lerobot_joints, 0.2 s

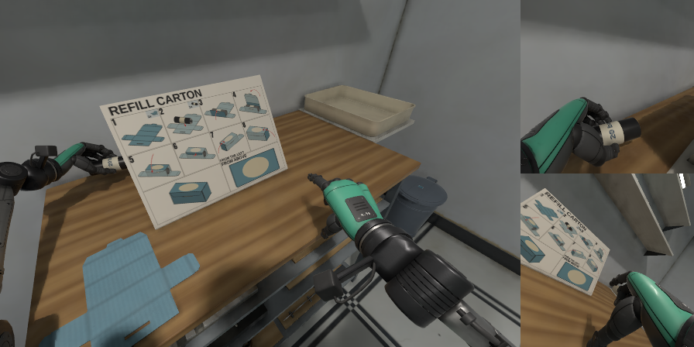R joints 21 42 -33 140 -6 -51 45, 500 -69 105, 64 23 -74, 69 26 67, 72, tips 15 -12 123, 15 106 123, 6 44 74, -10 40 66, -21 39 60. L joints 38 34 22 69 64 -52 -7, 662 515 65, 55 -44 -71, -82 -42 -38, 36, tips 15 -20 124, 21 -71 125, 4 -71 125, -13 -67 122, -28 -68 109. Torso joints 188. Base. Camera 178 10 427, 79 9 -61, 10 -99 -2
{"right_j1.pos": 21.0, "right_j2.pos": 41.7, "right_j3.pos": -32.9, "right_j4.pos": 139.5, "right_j5.pos": -5.8, "right_j6.pos": -51.3, "right_j7.pos": 45.4, "right_grip.pos": 75, "right_thumb_x.pos": 15.3, "right_thumb_y.pos": -12.5, "right_thumb_z.pos": 122.9, "right_index_x.pos": 15.2, "right_index_y.pos": 105.8, "right_index_z.pos": 123.3, "right_middle_x.pos": 6.1, "right_middle_y.pos": 43.5, "right_middle_z.pos": 74.2, "right_ring_x.pos": -10.0, "right_ring_y.pos": 40.2, "right_ring_z.pos": 66.2, "right_little_x.pos": -21.5, "right_little_y.pos": 38.8, "right_little_z.pos": 59.8, "left_j1.pos": 37.9, "left_j2.pos": 34.2, "left_j3.pos": 22.2, "left_j4.pos": 68.9, "left_j5.pos": 64.1, "left_j6.pos": -52.2, "left_j7.pos": -7.4, "left_grip.pos": 37, "left_thumb_x.pos": 15.3, "left_thumb_y.pos": -20.3, "left_thumb_z.pos": 124.3, "left_index_x.pos": 21.0, "left_index_y.pos": -70.9, "left_index_z.pos": 125.3, "left_middle_x.pos": 3.9, "left_middle_y.pos": -71.1, "left_middle_z.pos": 125.3, "left_ring_x.pos": -12.7, "left_ring_y.pos": -67.4, "left_ring_z.pos": 121.6, "left_little_x.pos": -27.7, "left_little_y.pos": -67.5, "left_little_z.pos": 109.4, "t1.pos": 188.4, "forward.pos": 0.0, "left.pos": 0.0, "turn_left.pos": 0.0}

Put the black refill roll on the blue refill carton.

{"right_j1.pos": 20.9, "right_j2.pos": 41.8, "right_j3.pos": -32.9, "right_j4.pos": 139.5, "right_j5.pos": -5.8, "right_j6.pos": -51.3, "right_j7.pos": 45.4, "right_grip.pos": 75, "right_thumb_x.pos": 15.0, "right_thumb_y.pos": -12.0, "right_thumb_z.pos": 123.3, "right_index_x.pos": 15.1, "right_index_y.pos": 106.1, "right_index_z.pos": 124.3, "right_middle_x.pos": 6.2, "right_middle_y.pos": 43.5, "right_middle_z.pos": 74.2, "right_ring_x.pos": -10.0, "right_ring_y.pos": 39.7, "right_ring_z.pos": 65.8, "right_little_x.pos": -21.2, "right_little_y.pos": 38.8, "right_little_z.pos": 59.6, "left_j1.pos": 27.8, "left_j2.pos": 36.0, "left_j3.pos": 28.7, "left_j4.pos": 80.4, "left_j5.pos": 65.9, "left_j6.pos": -57.4, "left_j7.pos": -2.2, "left_grip.pos": 22, "left_thumb_x.pos": 15.9, "left_thumb_y.pos": -34.9, "left_thumb_z.pos": 121.3, "left_index_x.pos": 20.6, "left_index_y.pos": -63.1, "left_index_z.pos": 123.7, "left_middle_x.pos": 4.1, "left_middle_y.pos": -66.8, "left_middle_z.pos": 124.2, "left_ring_x.pos": -12.5, "left_ring_y.pos": -65.4, "left_ring_z.pos": 120.9, "left_little_x.pos": -27.6, "left_little_y.pos": -67.4, "left_little_z.pos": 109.4, "t1.pos": 188.4, "forward.pos": -0.1, "left.pos": -0.1, "turn_left.pos": 0.0}
